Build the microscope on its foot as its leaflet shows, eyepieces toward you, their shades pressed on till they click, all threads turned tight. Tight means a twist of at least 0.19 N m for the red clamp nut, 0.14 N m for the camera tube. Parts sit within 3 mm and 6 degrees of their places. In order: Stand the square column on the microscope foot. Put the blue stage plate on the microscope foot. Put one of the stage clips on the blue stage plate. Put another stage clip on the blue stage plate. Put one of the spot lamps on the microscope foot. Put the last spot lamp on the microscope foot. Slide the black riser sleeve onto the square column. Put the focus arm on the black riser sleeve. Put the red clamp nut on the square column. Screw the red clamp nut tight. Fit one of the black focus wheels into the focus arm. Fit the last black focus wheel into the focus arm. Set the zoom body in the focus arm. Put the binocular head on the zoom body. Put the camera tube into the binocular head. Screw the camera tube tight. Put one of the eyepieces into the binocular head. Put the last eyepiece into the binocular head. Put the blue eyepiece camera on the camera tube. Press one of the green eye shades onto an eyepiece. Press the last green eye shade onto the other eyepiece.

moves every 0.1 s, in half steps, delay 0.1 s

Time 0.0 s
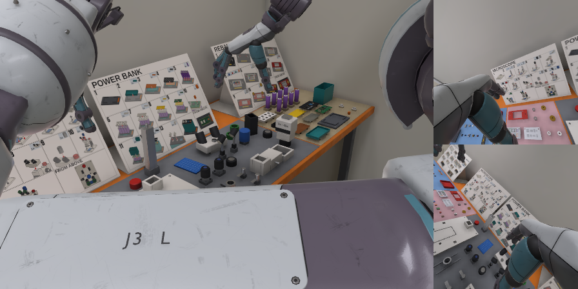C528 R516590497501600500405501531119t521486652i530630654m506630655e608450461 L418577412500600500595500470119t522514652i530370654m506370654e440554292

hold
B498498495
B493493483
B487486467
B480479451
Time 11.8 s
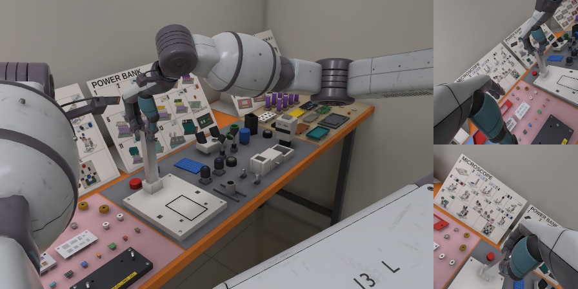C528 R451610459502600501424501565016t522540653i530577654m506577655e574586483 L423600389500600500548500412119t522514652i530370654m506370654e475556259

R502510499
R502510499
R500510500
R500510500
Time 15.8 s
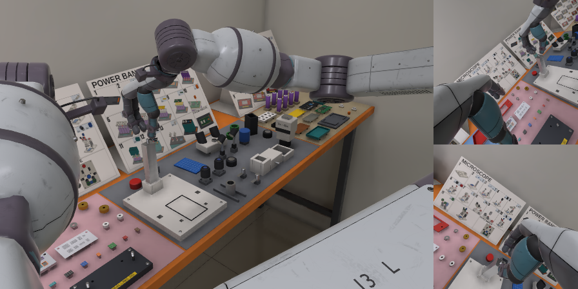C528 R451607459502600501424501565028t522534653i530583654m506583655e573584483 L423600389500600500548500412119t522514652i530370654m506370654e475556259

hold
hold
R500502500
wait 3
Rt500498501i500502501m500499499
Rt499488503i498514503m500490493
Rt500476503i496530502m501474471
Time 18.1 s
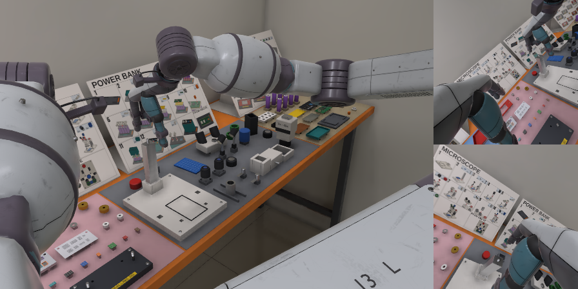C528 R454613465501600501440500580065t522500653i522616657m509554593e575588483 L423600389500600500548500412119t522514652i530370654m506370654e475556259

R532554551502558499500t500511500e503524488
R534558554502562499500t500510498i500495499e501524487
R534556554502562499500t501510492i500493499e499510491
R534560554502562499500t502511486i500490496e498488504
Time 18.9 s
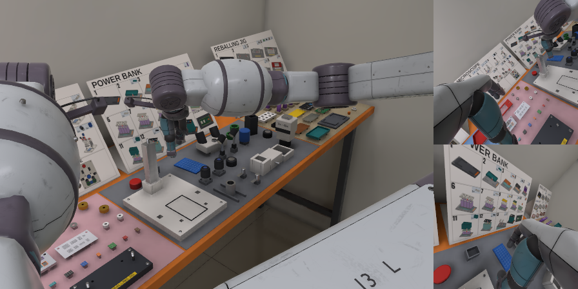C528 R468635486501600500518500598038t522518643i522598646m509554593e575588483 L423600389500600500548500412119t522514652i530370654m506370654e475556259

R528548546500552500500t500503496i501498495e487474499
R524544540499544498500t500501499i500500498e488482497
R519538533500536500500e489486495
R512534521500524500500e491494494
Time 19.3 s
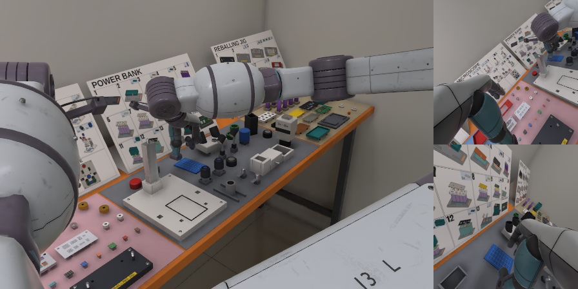C528 R474646495501600500554500584033t523521638i523595640m509554593e572582483 L423600389500600500548500412119t522514652i530370654m506370654e475556259

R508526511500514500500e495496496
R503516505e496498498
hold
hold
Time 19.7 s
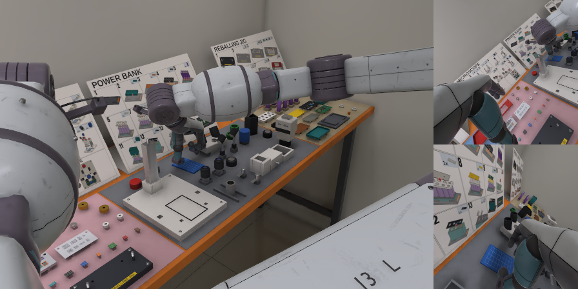C528 R475650497501600500559500581033t523521638i523595640m509554593e571582482 L423600389500600500548500412119t522514652i530370654m506370654e475556259

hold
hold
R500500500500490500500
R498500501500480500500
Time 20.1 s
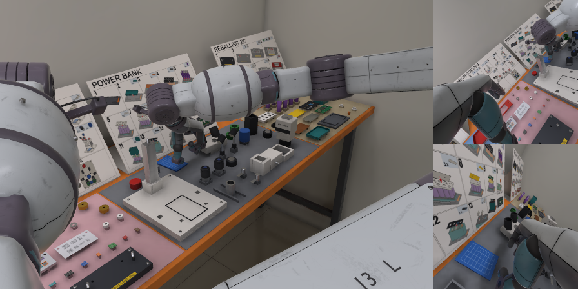C528 R475650497501600500559500581033t523521638i523595640m509554593e571582482 L423600389500600500548500412119t522514652i530370654m506370654e475556259

R497500502500466500500
R497498502500454500500
R496498501500444500500e539482541
R494498502500438500500
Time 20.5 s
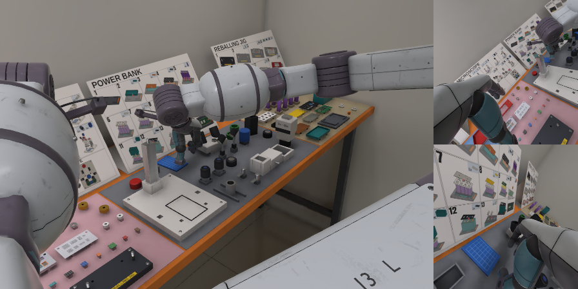C528 R474650497501600500535499594033t523521638i523595640m509554593e575581486 L423600389500600500548500412119t522514652i530370654m506370654e475556259

R493498500498436501500
R494498502498436501500
R494496502498438501500e552480542
R494496502498438501500
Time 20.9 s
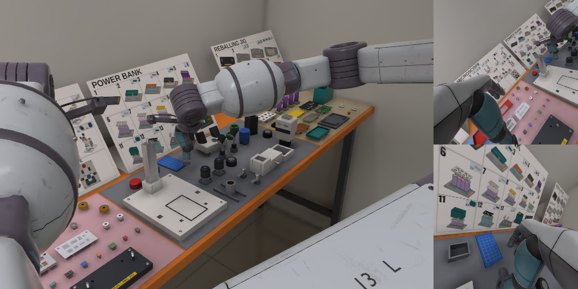C528 R473649498502600501484500599033t523521638i523595640m509554593e587576496 L423600389500600500548500412119t522514652i530370654m506370654e475556259

R494496502498436501500
R496500501498436501500e554486535
R494498502498436504500
R494498502497436502500
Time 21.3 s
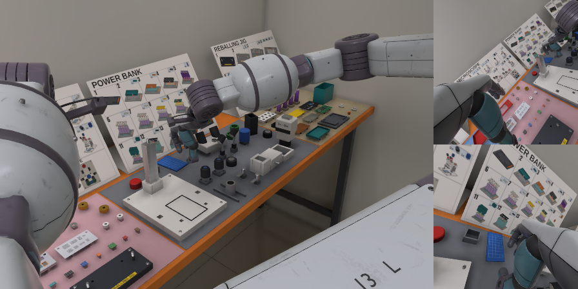C528 R471649498502600501442500582033t523521638i523595640m509554593e597573503 L423600389500600500548500412119t522514652i530370654m506370654e475556259

R495498503497438502500e542484524
R494498502497438502500
R493496500497436502500
R494498502498436501500
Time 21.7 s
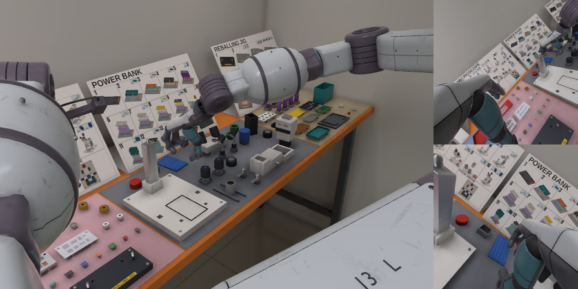C528 R470649498502600501412501548033t523521638i523595640m509554593e604570507 L423600389500600500548500412119t522514652i530370654m506370654e475556259

R492496503498436501500e517484510
R492498503497438502500e507484507
R494498502497440502500e500486503
R494498502497442502500
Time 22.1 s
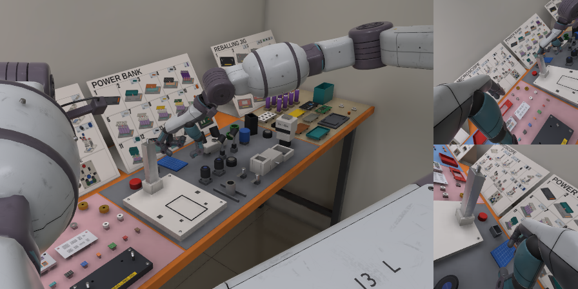C528 R469648498501600501400501506033t523521638i523595640m509554593e605567508 L423600389500600500548500412119t522514652i530370654m506370654e475556259

R492496503498442501500
R494498502497442500500e480526485
R493498500497440500500
R493498500497438500500
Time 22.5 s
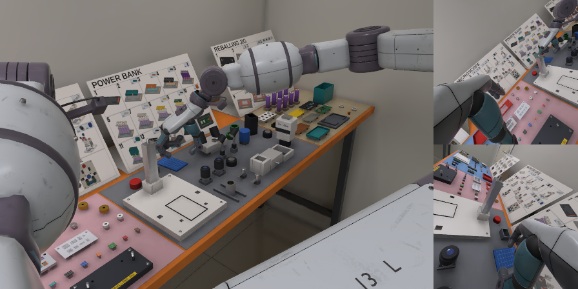C528 R468648498500600501405500470033t523521638i523595640m509554593e603570506 L423600389500600500548500412119t522514652i530370654m506370654e475556259

R493500500497440500500
R493498500499442498500e439514463
R494502499499450498500
R494504499500458500500
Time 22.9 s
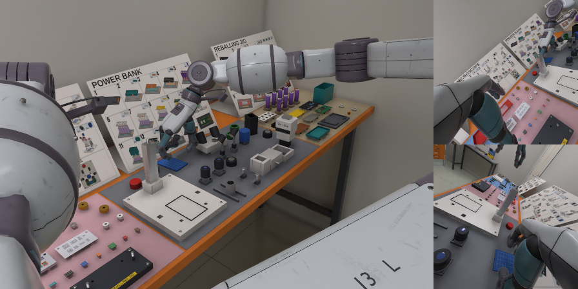C528 R466647499499600500429499430033t523521638i523595640m509554593e590575499 L423600389500600500548500412119t522514652i530370654m506370654e475556259

R497512500499470498500 L500500500
R497514500500480497500
R497514500500490497500
R500506500502496499500
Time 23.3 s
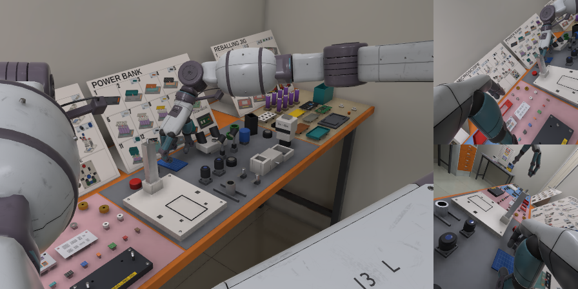C528 R466650498500600499441499419033t523521638i523595640m509554593e583577494 L423600389500600500548500412119t522514652i530370654m506370654e475556259

R500500500
R501500502500500500500
R500500500
hold
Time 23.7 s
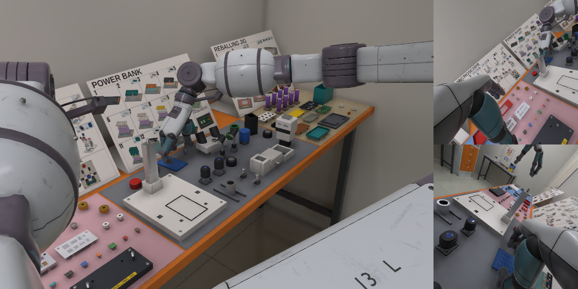C528 R466650498500600499441499419033t523521638i523595640m509554593e583577493 L423600389500600500548500412119t522514652i530370654m506370654e475556259

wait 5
R492510503
R483520504502502499500
R485526503
R493522500
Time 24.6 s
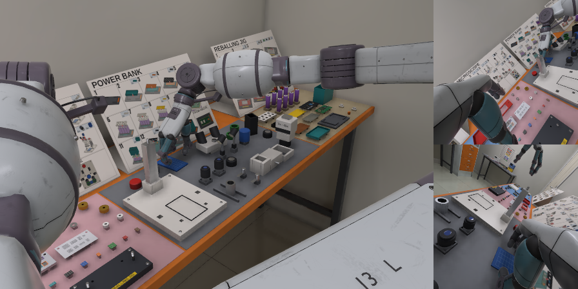C528 R464652499500600499441500419033t523521638i523595640m509554593e580578491 L423600389500600500548500412119t522514652i530370654m506370654e475556259

R500516500
R500510500
R500506500
Rt501501497i501498497
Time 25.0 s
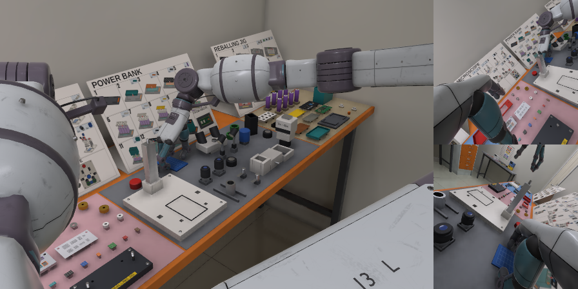C528 R463655499500600500441500420033t523521638i523595640m509554593e579579489 L423600389500600500548500412119t522514652i530370654m506370654e475556259

R499504498t500501500i500498500
R500504500t500504500i500496499m500500498
R500504500t500500501i500499500m499500500
R500502500t500502499i500498498m500500499
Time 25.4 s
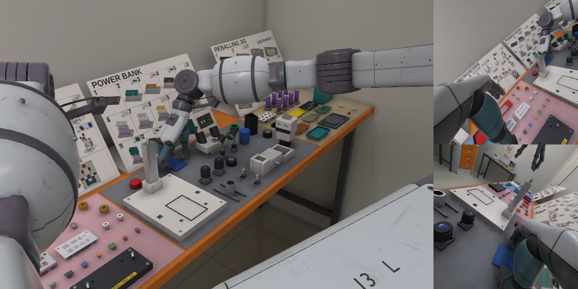C528 R463656499500600500441500419031t523523638i524593639m509554593e578580489 L423600389500600500548500412119t522514652i530370654m506370654e475556259

R500502500t500502499i500498499m500500497
R500502500m501500496
R500502500i500498499m500500496
R500504500t501502499m500500497
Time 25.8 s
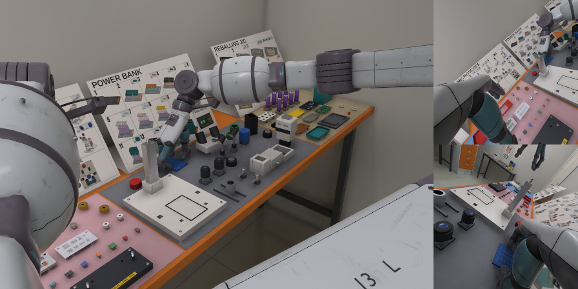C528 R463657499500600500441500420029t523524637i524592637m509555588e578580489 L423600389500600500548500412119t522514652i530370654m506370654e475556259

Rm500500497
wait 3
Ri500498499
R500500500
hold
hold
Rt500503499i500497499
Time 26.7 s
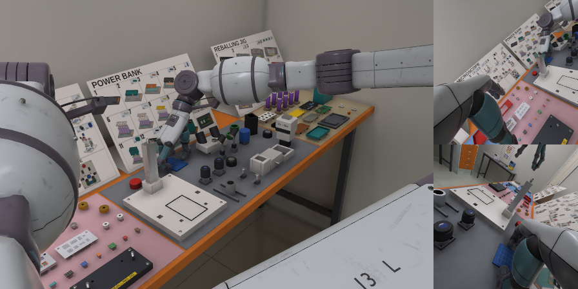C528 R463657499500600500441500419029t524524636i524592637m509555585e578580489 L423600389500600500548500412119t522514652i530370654m506370654e475556259

Rm500500499
Rt500504499i501496499m500500498
Rt500505499m500500497
Ri501495498m500501497
Rt500506499i500494498m500501497
Rm500501497
R500492500t500507498i501494498e502490506
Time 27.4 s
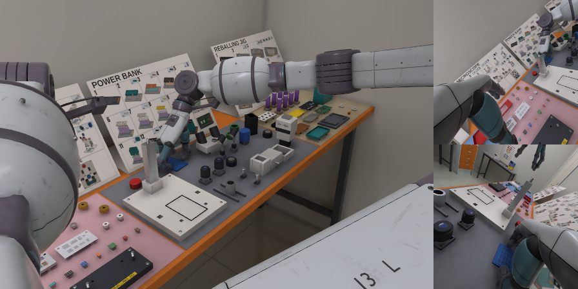C528 R463657499500600500441500420029t524524636i524592636m509555582e578580489 L423600389500600500548500412119t522514652i530370654m506370654e475556259

R500484500m500500498e503486508
R501476502e506486508
R502470499e507486510
R500450500e509476516
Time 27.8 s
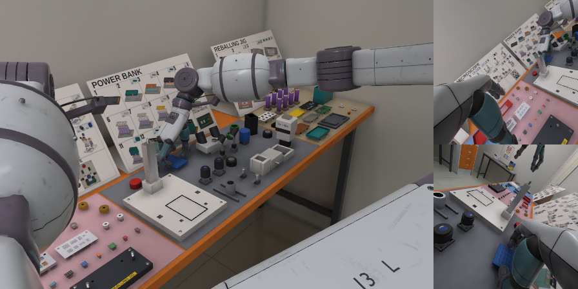C528 R463653499500600500441500420029t524524636i525592636m509556579e579577491 L423600389500600500548500412119t522514652i530370654m506370654e475556259

R500426500e512464521
R500398500e512452523
R500380500e512442523
R500372497e508438521
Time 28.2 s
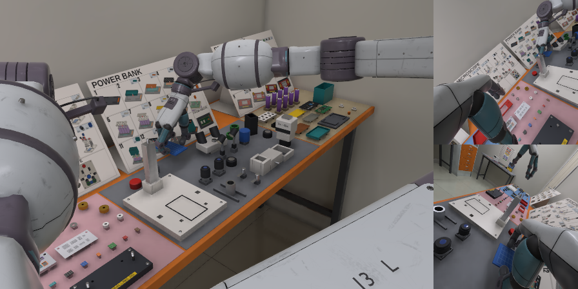C528 R463640499500600500441500420029t524524636i525592636m509556579e582571494 L423600389500600500548500412119t522514652i530370654m506370654e475556259

R503376490e511440519
R510394459e526452523
R519420427499502498500e540466528
R528456399499504498500e548482529
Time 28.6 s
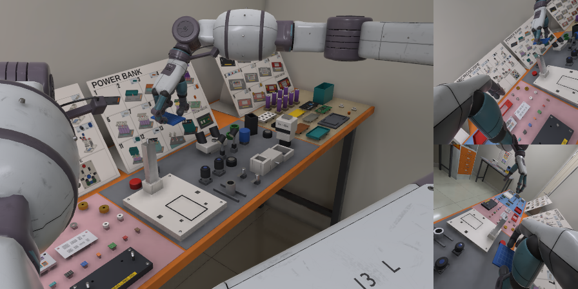C528 R464615496500600501440500420029t524524636i525592636m509556579e585559499 L423600389500600500548500412119t522514652i530370654m506370654e475556259

R532482383498506501500e544494527
R534498375498506501500e538498522
R534502372497504500500e528500515
R534502375497504500500e520496510
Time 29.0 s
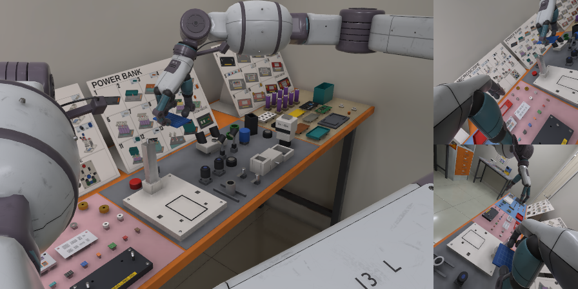C528 R470609473500600501437501422029t524524636i525592636m509556579e594556504 L423600389500600500548500412119t522514652i530370654m506370654e475556259

R534504375497504500500e512494506
R533518381497504500500
R530538390498504501500
R520578424e499534496
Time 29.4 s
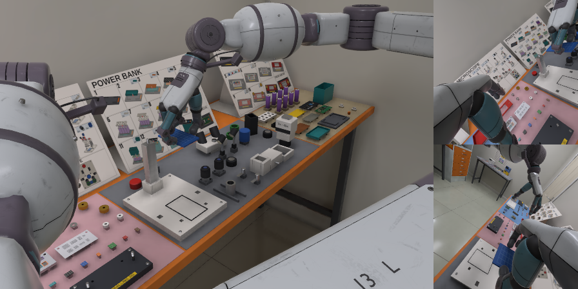C528 R476610448500600501435501424029t524524636i525592636m509556579e596555506 L423600389500600500548500412119t522514652i530370654m506370654e475556259

R511606460498502501500e497550492
R503622488e501562492
R500618497e500562490
R500600500e500552490
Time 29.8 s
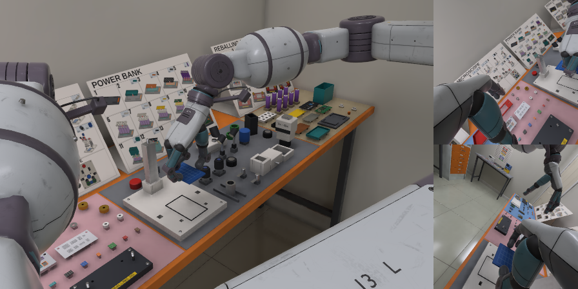C528 R479629437500600501434501425029t524524636i525592636m509556579e596564504 L423600389500600500548500412119t522514652i530370654m506370654e475556259

R500580500e500542490
R500556500500500500500
R500536500
R500518500
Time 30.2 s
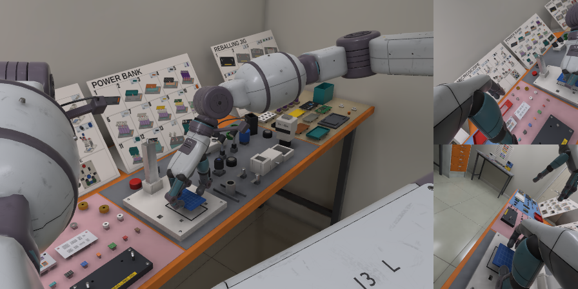C528 R479648436500600500434500425029t524524636i525592636m509556579e595574502 L423600389500600500548500412119t522514652i530370654m506370654e475556259

R501506502
hold
hold
hold
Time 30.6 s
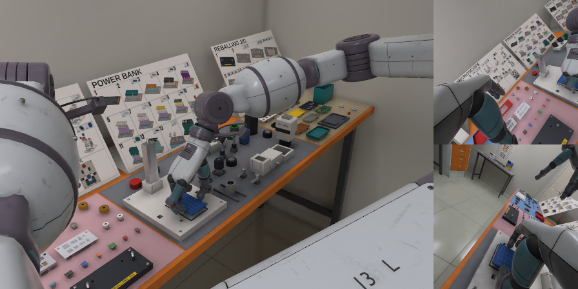C528 R479649437500600500434500425029t524524636i525592636m509556579e596574502 L423600389500600500548500412119t522514652i530370654m506370654e475556259

R498504501
R498510501499502498500
R500512500
R500510500
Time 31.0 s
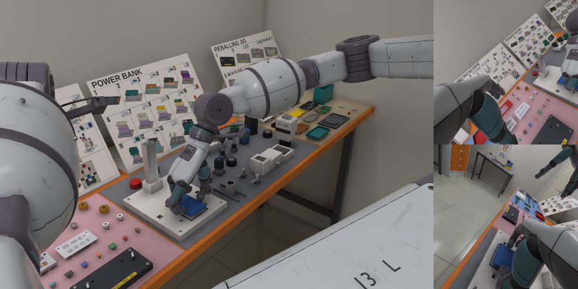C528 R479651437501600500433500426029t524524636i525592636m509556579e596575502 L423600389500600500548500412119t522514652i530370654m506370654e475556259

R500508500
R500506500
R502504499
R500504500
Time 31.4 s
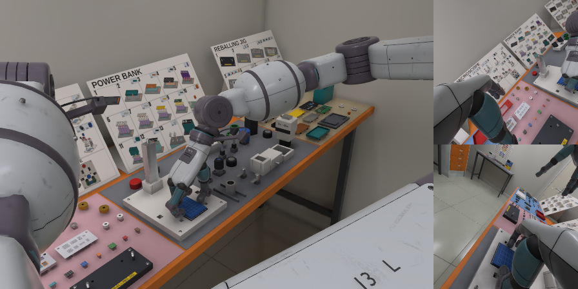C528 R479652437501600500433500426029t524524636i525592636m509556579e596576501 L423600389500600500548500412119t522514652i530370654m506370654e475556259

R500504500
R500504500
hold
R500500500
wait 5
Rt501505499i501494498
Rt500502500i500498500
Rt500500501i500500501
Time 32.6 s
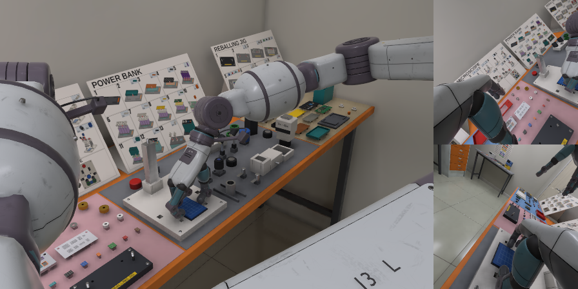C528 R479652437501600500433500426029t524524636i525592636m509556579e596576501 L423600389500600500548500412119t522514652i530370654m506370654e475556259

Rt499499502i499501502
Ri499502502
Rt498498502i499502503
Rt500497504i499503504
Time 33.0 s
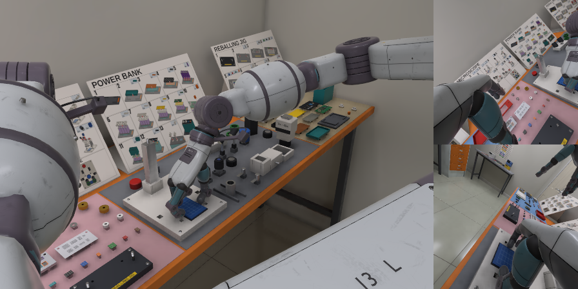C528 R479652437501600500433500426029t523524637i524592638m509556579e596576501 L423600389500600500548500412119t522514652i530370654m506370654e475556259

Rt500496504i499504504
Ri499505504
R501494502i500503502
R501480502t499495502i500500499
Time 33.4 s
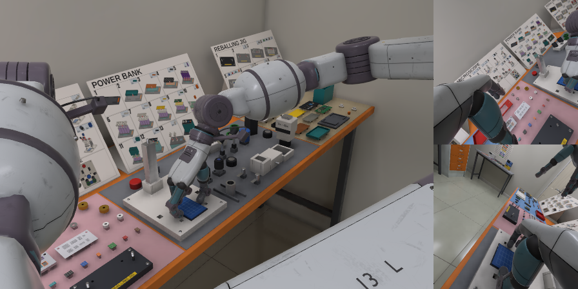C528 R479651436501600500433500426032t523523640i523596643m509556579e595576501 L423600389500600500548500412119t522514652i530370654m506370654e475556259

R501470502t498497501i500499499m500500501
R500470500t500499499m500499507
R500482500m500500507
Ri500501500m500500507
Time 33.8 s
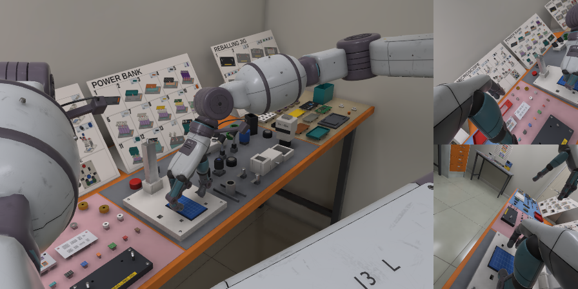C528 R479646437501600500433500426035t523519641i523596642m509555584e596573502 L423600389500600500548500412119t522514652i530370654m506370654e475556259

Rm500500507
Rm500499506
R500498500m500499505
Rt500498502i499503503
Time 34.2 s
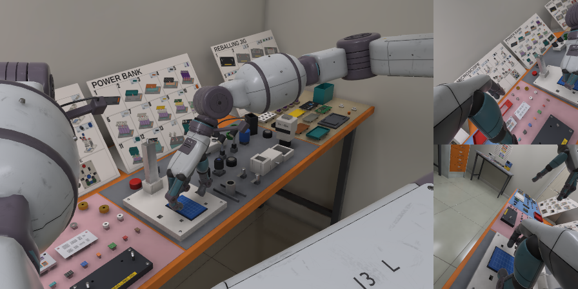C528 R479646437501600500433500426035t523519640i523597642m509554592e596573502 L423600389500600500548500412119t522514652i530370654m506370654e475556259

Rt502489509i498513510
Rt500478512i498525512
Rt498473509i500524508
Rt500479503i501518501
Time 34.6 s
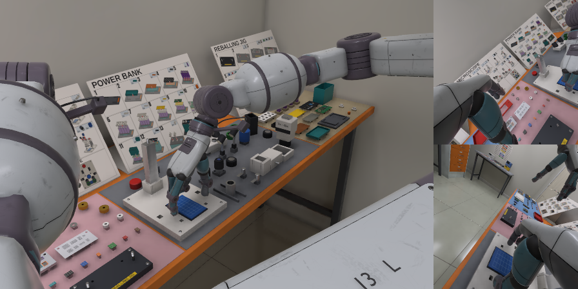C528 R479645437501600500433500426062t524503651i521618654m509554593e596573502 L423600389500600500548500412119t522514652i530370654m506370654e475556259

Rt501488500
Rt499495499
hold
hold
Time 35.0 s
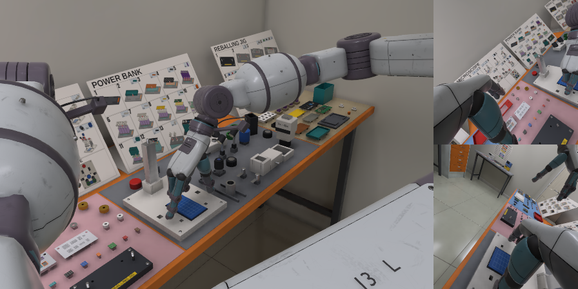C528 R479645437501600500433500426084t523486652i522628653m509554593e596573502 L423600389500600500548500412119t522514652i530370654m506370654e475556259

hold
R501490502t500502501i500498501
R503482505500504500500t500505501i500495501
R509476509500506500500t500508501i500492501
R512478513500510500500t500510501i500490500
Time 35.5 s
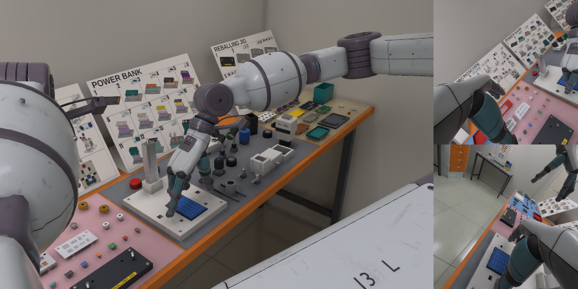C528 R480643437501600500432500427080t522488652i522623654m509554593e597572503 L423600389500600500548500412119t522514652i530370654m506370654e475556259

R519478523498518501500t500512501i500490500e532476521
R526482533498526501500i500490500
R534486540498530501500i500490500
R536492540498532501500t499502498i499489500
